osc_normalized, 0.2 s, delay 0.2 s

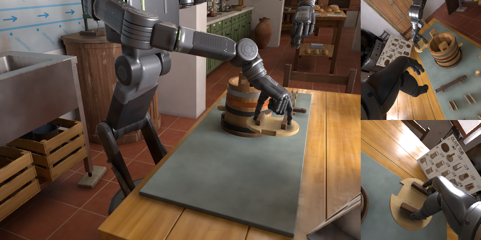R 627 -58 937, 3 -5 -100, 96 29 1, 59, tips 14 -4 125, 15 94 126, 6 45 63, -10 41 56, -22 42 51. L 524 307 1102, 0 0 -100, -31 95 0, 38, tips 15 -20 124, 24 -73 126, 7 -73 125, -10 -40 66, -21 -39 60. Base. Camera 982 -869 1315, -62 67 -41, 74 67 -2

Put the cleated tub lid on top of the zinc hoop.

[-0.070, 0.120, 0.235, -0.060, -0.017, -0.008, 0.09, 0.000, 0.000, 0.000, 0.000, 0.000, 0.000, 0.000, 0.000, 0.000, 0.000, 0.000, 0.000, 0.000, 0.000, 0.000, 0.000, 0.000, 0.000, 0.000, 0.000, 0.000, 0.20, 0.000, 0.000, 0.000, 0.000, 0.000, 0.000, 0.000, 0.000, 0.000, 0.000, 0.000, 0.000, 0.000, 0.000, 0.000, 0.000, 0.000, 0.000]
